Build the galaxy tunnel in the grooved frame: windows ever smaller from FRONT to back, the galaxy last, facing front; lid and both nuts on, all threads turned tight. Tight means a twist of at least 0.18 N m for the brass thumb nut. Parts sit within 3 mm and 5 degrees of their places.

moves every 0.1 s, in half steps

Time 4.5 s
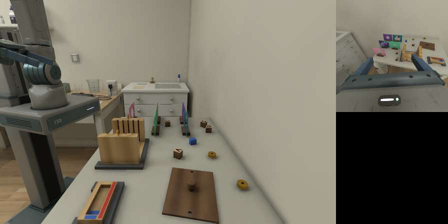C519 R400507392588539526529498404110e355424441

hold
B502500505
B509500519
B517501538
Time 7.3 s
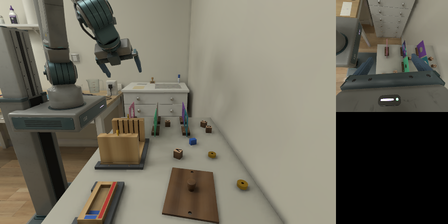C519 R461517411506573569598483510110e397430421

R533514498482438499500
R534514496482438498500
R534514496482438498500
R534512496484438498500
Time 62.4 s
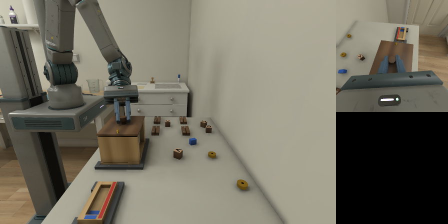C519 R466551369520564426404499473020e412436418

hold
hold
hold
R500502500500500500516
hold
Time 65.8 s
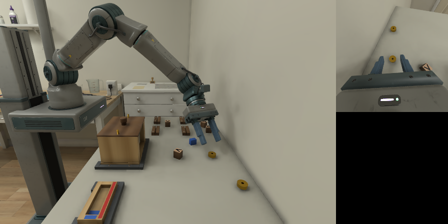C519 R537569369527571436408499460046e450473407

R502510490500500500493
R507522481
R507536481
R505544489
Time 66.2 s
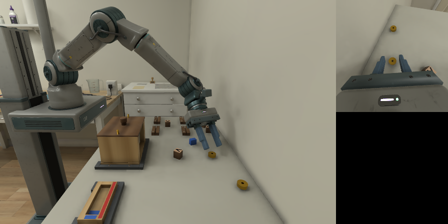C519 R538573366527572436408499460039e451477406

R501536496
R500522498
R500510500
hold
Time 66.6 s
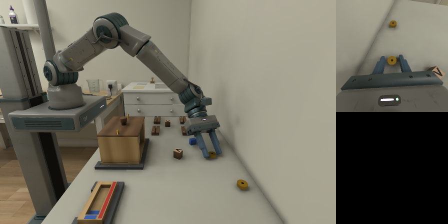C519 R538579365527571435408499460039e453481405

hold
R498500500500500500461
hold
hold
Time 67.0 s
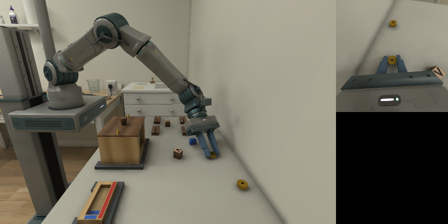C519 R538579365527571435408499460025e453481405

hold
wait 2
R500482500
R498464500
R488446499
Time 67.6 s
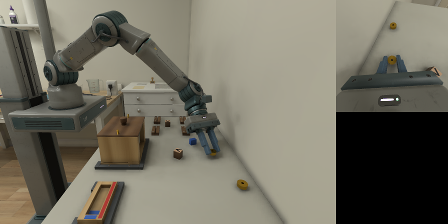C519 R538575365527571436408499460025e452478406

R473434499500502500500e468448496
R447430499500506500500e453434496
R420436496500510500500e446424503
R406442497500514500500e442424510
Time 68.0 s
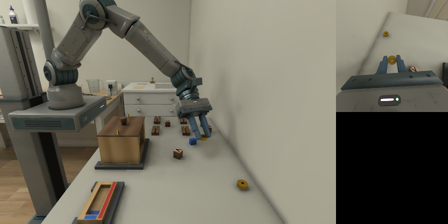C519 R530563365526571435407499463025e443464406

R400448495500516500500e441430512
R398456497500518500500e439436513
R396458496500518502500
R394462496500518502500
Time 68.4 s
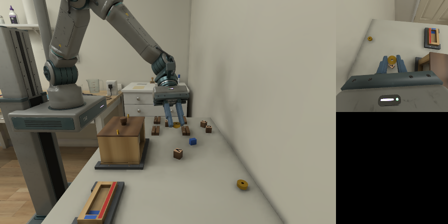C519 R505551364517571432403499475025e429450409

R392466495500518500500
R390470495500518500500
R390474495500516502500
R392484495500514502500
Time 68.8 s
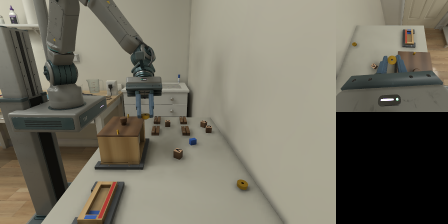C519 R482544363509571430401499487025e416438415

R400496497500512500500e448470518
R428510498
R461520498
R486516499
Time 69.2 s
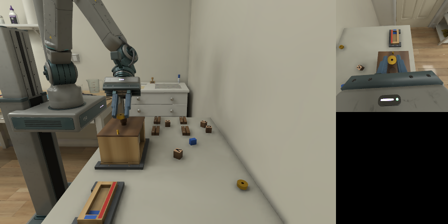C519 R466544363505571429400500492025e409434418

R496506499
hold
hold
hold
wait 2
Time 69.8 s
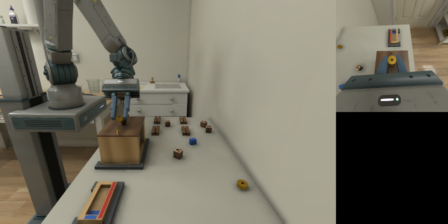C519 R465546363505571429400499492025e409435417

R501500488
R503500472
R502504459
R503508457
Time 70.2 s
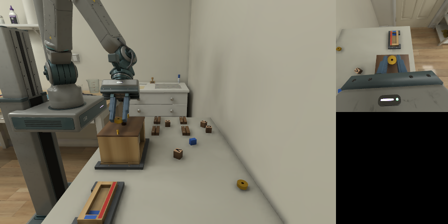C519 R466546357505571430400499493025e409436415

R501512471
R501514488500500500500
R500514498
R500514500
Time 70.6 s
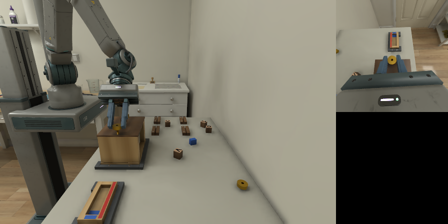C519 R466549353505571430400499493025e411438412

R500514500
R500512500
hold
hold
hold
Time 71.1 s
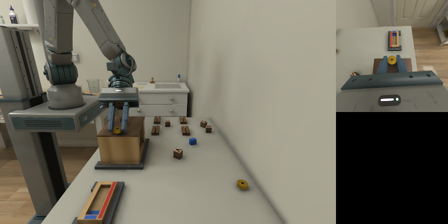C519 R466551353505571429400499493024e413439411

R500504500502500500513
hold
hold
hold
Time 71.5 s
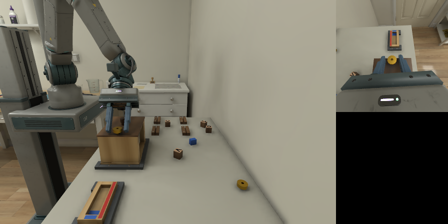C519 R466552353505571430400499493037e413439411

hold
R500498500508498502500
R500498500518494502500
R500498500530482505500
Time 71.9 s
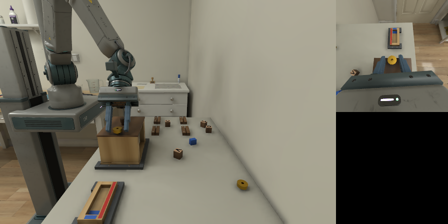C519 R466552354506578437401499489037e411438411

R500500502539470508500
R501500502541460508500e441498462
R502502500538454512500
R500504500535452515500
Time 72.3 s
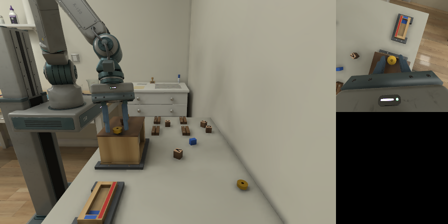C519 R466552354514593465409499460038e399438404

R501504504533448517500
R499502506531446518500
R499502504526444519500e468548424
R500504502522446520500
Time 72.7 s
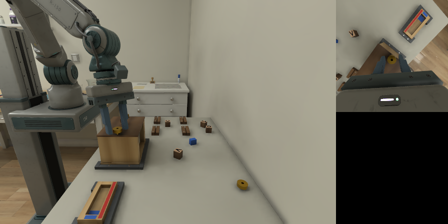C519 R466552355510599491432500427038e390446388

R498506501517448521500
R498504501512460517500
R500502502508474510500
R500500502503486505500
